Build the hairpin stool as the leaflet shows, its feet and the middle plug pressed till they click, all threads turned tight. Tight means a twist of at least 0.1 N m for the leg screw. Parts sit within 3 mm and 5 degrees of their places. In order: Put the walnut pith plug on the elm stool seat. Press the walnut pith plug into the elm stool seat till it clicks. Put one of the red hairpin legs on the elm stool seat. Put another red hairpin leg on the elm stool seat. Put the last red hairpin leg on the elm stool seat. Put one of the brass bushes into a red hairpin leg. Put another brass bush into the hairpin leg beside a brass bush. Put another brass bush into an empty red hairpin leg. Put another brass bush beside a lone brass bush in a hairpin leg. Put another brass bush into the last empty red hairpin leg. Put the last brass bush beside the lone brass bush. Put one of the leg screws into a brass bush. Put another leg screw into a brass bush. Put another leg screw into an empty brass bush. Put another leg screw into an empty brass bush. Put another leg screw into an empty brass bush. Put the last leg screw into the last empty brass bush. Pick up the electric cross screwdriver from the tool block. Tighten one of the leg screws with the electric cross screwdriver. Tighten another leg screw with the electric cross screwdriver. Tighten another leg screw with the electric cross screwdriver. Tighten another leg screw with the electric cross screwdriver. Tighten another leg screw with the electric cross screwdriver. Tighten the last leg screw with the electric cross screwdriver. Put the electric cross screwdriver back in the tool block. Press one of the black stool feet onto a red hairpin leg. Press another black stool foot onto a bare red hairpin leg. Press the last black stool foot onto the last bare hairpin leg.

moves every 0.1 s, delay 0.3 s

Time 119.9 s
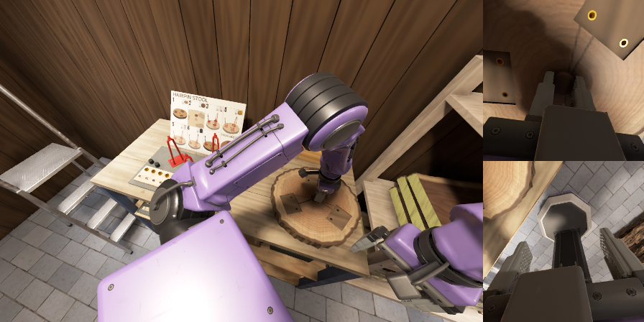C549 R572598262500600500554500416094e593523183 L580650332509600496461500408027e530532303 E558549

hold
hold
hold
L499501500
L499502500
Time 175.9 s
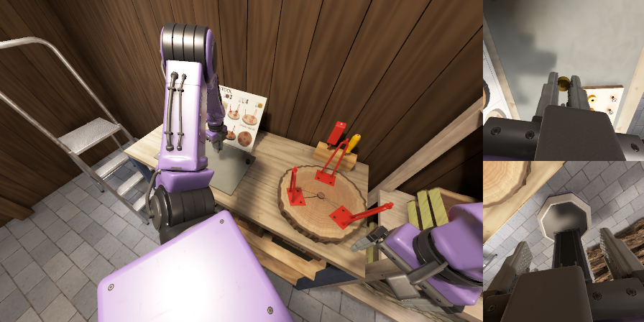C549 R572598262500600500554500416094e592523183 L472641391497600498435497424017e477523338 E558549

hold
hold
L505488499500502500500
L512477498500506500500
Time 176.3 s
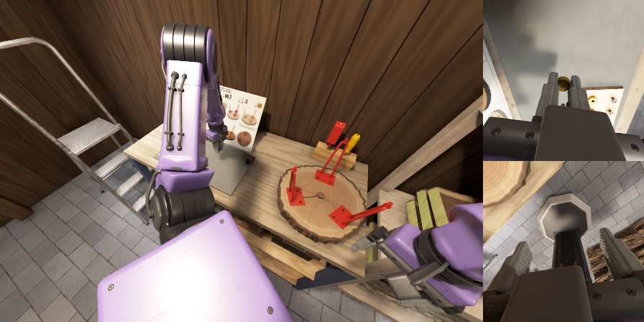C549 R572598262500600500554500416094e593523183 L472642391497600498435497424017e477523338 E558549

L530472496499516500500
L548475494498525501500
L565481495498533501500
L572485496498536501500
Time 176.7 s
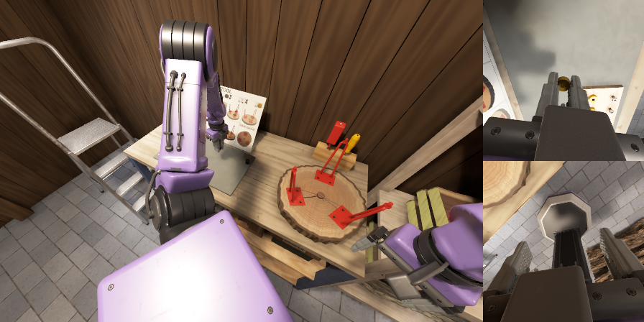C549 R572598262500600500554500416094e593523182 L474637391497600498432497427017e478520334 E558549

L575488494497538500500e524502496
L574490490497538500500
L573489482496539500500
L571489473496539500500
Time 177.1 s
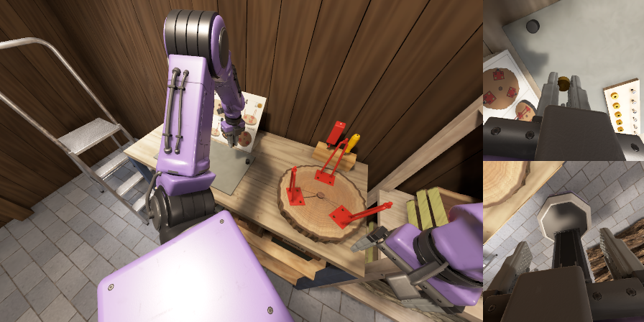C549 R572598262500600500554500416094e593523183 L493631390495600497412494454017e483518332 E558549

L566489464496539500500
L561490456496539499500
L556490449496539499500e514494485
L552490444495538499500e514494484
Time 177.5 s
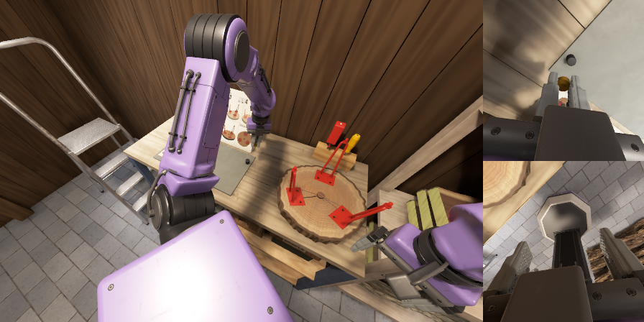C549 R572598262500600500554500416094e593523183 L519627384492600496400492500017e492519330 E558549

L549494442495538500500
L547501441495538500500
L544518446495535500500
L539534453495531499500
